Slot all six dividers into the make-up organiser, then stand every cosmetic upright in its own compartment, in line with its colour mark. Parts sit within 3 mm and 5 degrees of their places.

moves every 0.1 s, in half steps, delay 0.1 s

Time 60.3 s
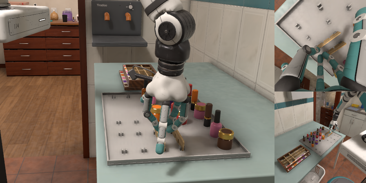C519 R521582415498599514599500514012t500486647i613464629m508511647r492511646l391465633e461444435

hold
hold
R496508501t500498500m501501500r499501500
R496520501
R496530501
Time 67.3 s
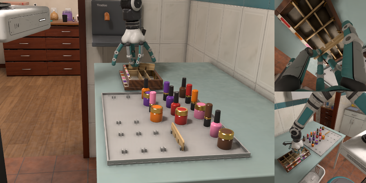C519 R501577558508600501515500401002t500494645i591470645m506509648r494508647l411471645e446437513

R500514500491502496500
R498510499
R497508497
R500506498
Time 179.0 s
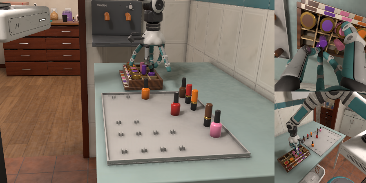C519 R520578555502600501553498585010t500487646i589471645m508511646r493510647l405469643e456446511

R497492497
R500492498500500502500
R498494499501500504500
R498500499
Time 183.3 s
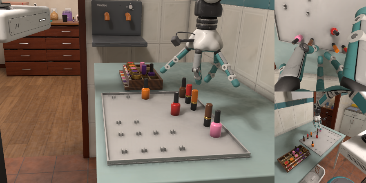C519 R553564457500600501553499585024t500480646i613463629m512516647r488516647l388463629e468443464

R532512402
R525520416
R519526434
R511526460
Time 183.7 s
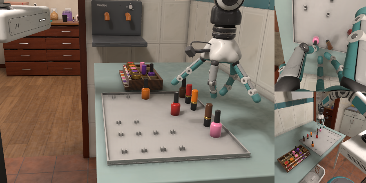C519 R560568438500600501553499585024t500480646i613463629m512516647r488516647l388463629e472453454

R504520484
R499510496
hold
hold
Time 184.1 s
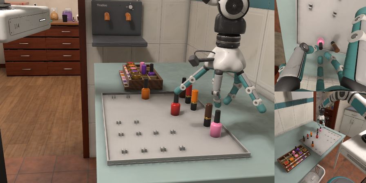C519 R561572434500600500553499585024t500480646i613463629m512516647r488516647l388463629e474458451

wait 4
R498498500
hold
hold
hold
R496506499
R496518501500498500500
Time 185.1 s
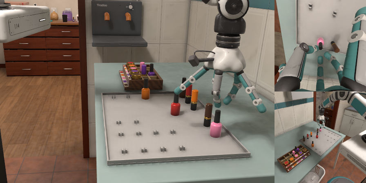C519 R561572434500600500553499585024t500480646i613463629m512516647r488516647l388463629e474458451

R496530501
R496536501
R496528499498500500500
R496516499
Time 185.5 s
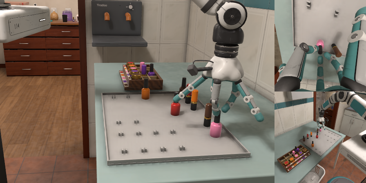C519 R561579435500600500552500585024t500480646i613463629m512516647r488516647l388463629e475461451

R496506499500500500500
hold
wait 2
Rt500503500m497497500r502496500
Rt500505500m497496500r503495500
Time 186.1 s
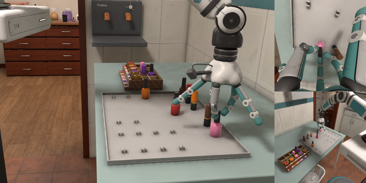C519 R560580434500600500552500585024t500480646i613463629m512516647r488516647l388463629e476463451

Rm497495499
Rt500505500m497495499r504495499
Rt500505500m497496500r504495499
Rt500501500m499500500r502497499
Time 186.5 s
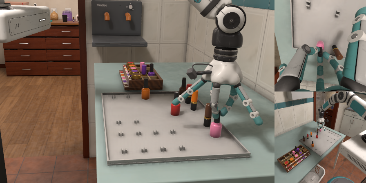C519 R560580434500600500552500585013t500485647i613463629m509511647r491512647l388463629e476463451

Rt500504497i499500501m498497497r502497497l501500501
Rt500508495i496501503m495494495r505494495l504501503
Rt500511493i493502506m494492494r506492494l506502505
Rt500510494l506502505
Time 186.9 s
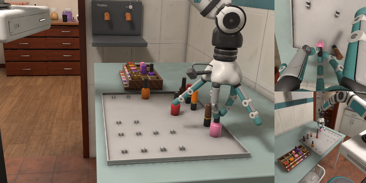C519 R560580434500600500552500585011t500486646i611464630m508510646r492511647l389464631e476463451

R498492500i494502505l506502505
R498480500i494502505l506502505
R498458500i494502505l506502504
R497434503i494502504l506502504
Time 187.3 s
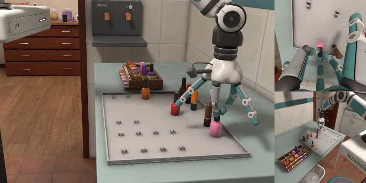C519 R560579435500600500552500585010t500487646i604466637m508510646r492511646l396466637e475462451

R492414516i497501502l506502504
R486404536i498501501l506502504
R479414559i497501502l506502503
R470440581
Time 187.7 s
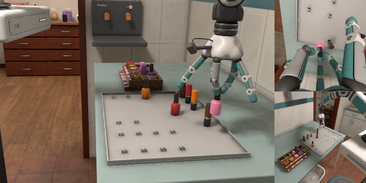C519 R559562439500600500552500585010t500487646i599468640m508510646r492511646l403468642e471450454

R466466597i496501502l503501501
R466484603i498501501l504502502
R464494606
R464498606i498501501
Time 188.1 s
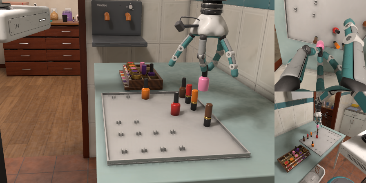C519 R553553459500600499552500585010t500487646i595469643m508510646r492511646l409470644e465439464

R464498606
R464498604
R464498604i498501501
R464498604
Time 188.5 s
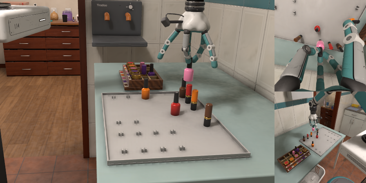C519 R544553485500600499552501585010t500487646i593470644m508510646r492511646l411471645e460433477

R462498606
R464498606i498500501
R464498604
R464496604
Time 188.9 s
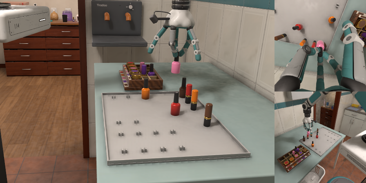C519 R538553506500600499552501585010t500487646i592471644m508510646r492511646l411471645e457432485

R464496604
R464496604
R464498604
R464498604
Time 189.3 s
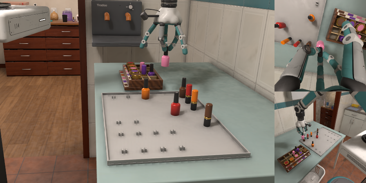C519 R530553529500600499552501585010t500487646i590470645m508510646r492511646l411471645e454432495

R464498604
R464498604
R466500597
R470502581
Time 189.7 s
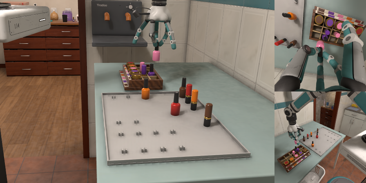C519 R523553553500600499552501585010t500487646i590470645m508510646r492511646l411471645e451435505

R479504559
R486506534
R491504515
R495502503
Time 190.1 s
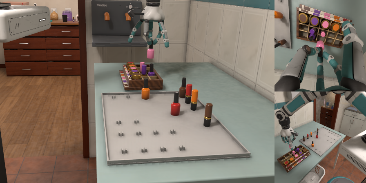C519 R518555567500600499552501585010t500487646i590470645m508510646r492511646l411471645e450439512

R498498499
hold
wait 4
R497496497
hold
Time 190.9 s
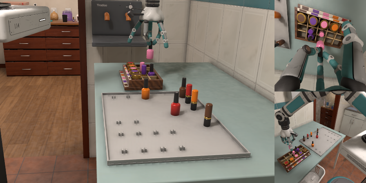C519 R518555567500600500552500585010t500487646i590470645m508510646r492511646l411471645e450440512

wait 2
R500504498
R500514498
R499528496501500498500
R499538496
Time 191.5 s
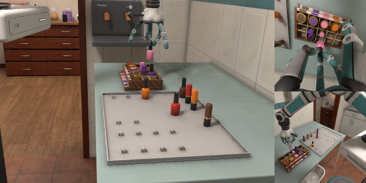C519 R518557567500600500552501585010t500487646i590470645m508510646r492511646l411471645e450441513

R497548497
R498552499
R498550499
R498546499
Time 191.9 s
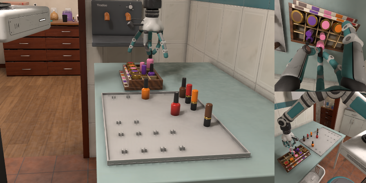C519 R518567567501600500552500585010t500487646i590470645m508510646r492511646l411471645e453445515

R497540497
R498530499
R498518499
R498510499
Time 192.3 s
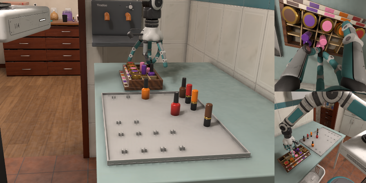C519 R518577567501600500552500585010t500487646i590470645m508510646r492511646l411471645e455451517

hold
Rm493494495r505492495
hold
hold
Rt500505498m497497498r503496498
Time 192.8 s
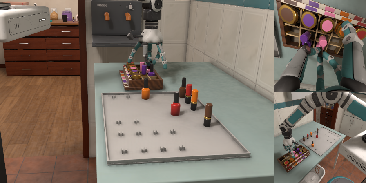C519 R518578567501600500552499585011t500486646i590470645m508510646r492511646l411471645e455451517

Rt500500501m501500500r501500500
Rt500499500r500501500
Rm500501500r499501500
Rt500499499m500501500
Rr499501500
Rt500497499m502502499r498502499
hold
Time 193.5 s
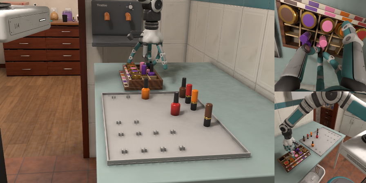C519 R518578567501600500552499585014t500485646i590470645m509512646r491512647l411471645e455452517

Rt500499500m501502500
Rt500499501i511497494m501502501r499502501l488496494
R498492499i513496492l485495491
R498480499t500499501i513496492l484495489
